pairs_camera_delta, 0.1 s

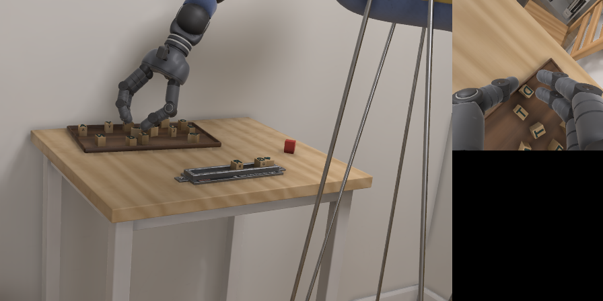R -198 -73 1536, -46 87 -18, -88 -42 24, 27, tips 0 -25 177, 15 24 178, -15 24 178. Base. Camera 1273, 9 -95 -29

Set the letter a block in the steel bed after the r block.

position x=-44 y=-8 z=+19 rotation rx=-4.3 ry=+13.0 rz=+8.6 grip=+1 thumb thumb_x=+0 thumb_y=-1 thumb_z=+0 index index_x=+0 index_y=+0 index_z=+0 middle middle_x=+0 middle_y=+0 middle_z=+0 | base forward=+0 left=+0 turn_left=+0.0
